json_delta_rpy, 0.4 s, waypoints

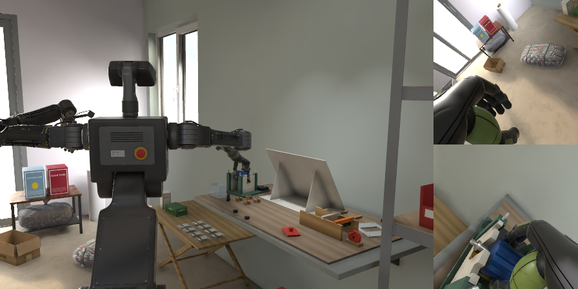R 600 -515 104, 2 -5 -100, 60 -80 5, 53, tips 15 14 124, 24 81 125, 6 81 125, -10 43 56, -22 42 51. L 330 326 307, 0 0 -100, -94 -34 0, 30, tips 15 -24 124, 21 -70 125, 4 -69 125, -13 -70 121, -28 -72 109. Base. Camera -1426 -237 571, 99 -7 -14, -7 -100 0

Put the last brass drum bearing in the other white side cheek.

{"right": {"position": {"x": 0.8, "y": 0.6, "z": -13.9}, "rotation": {"roll": 0.1, "pitch": -0.2, "yaw": -0.2}, "grip": 0.39, "thumb": {"thumb_x": 3.0, "thumb_y": 42.9, "thumb_z": -13.9}, "index": {"index_x": -2.3, "index_y": -21.9, "index_z": -3.9}, "middle": {"middle_x": -0.6, "middle_y": -21.9, "middle_z": -5.8}, "ring": {"ring_x": -0.2, "ring_y": 0.3, "ring_z": -0.1}, "little": {"little_x": 0.4, "little_y": 0.0, "little_z": 0.0}}, "left": {"position": {"x": 0.1, "y": 0.0, "z": 0.0}, "grip": 0.32, "thumb": {"thumb_x": -0.1, "thumb_y": 0.1, "thumb_z": 0.0}, "middle": {"middle_x": 0.0, "middle_y": 0.1, "middle_z": 0.0}, "ring": {"ring_x": 0.0, "ring_y": 0.2, "ring_z": 0.8}, "little": {"little_x": -0.2, "little_y": -0.1, "little_z": -0.1}}, "base": {"forward": 0.0, "left": -0.1, "turn_left": 0.0}}
